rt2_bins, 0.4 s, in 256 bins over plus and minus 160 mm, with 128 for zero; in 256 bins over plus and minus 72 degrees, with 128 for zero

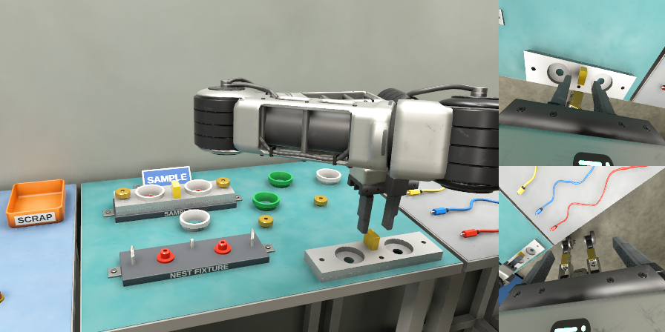R 388 -110 279, 0 0 -100, 0 -100 0, 110. L 293 241 70, 0 0 -100, 37 -93 -1, 40. Base. Camera -422 438 491, 91 4 -41, 6 -100 4

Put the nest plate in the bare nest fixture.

0 128 128 128 128 128 128 0 128 128 126 128 128 128 163 128 128 128
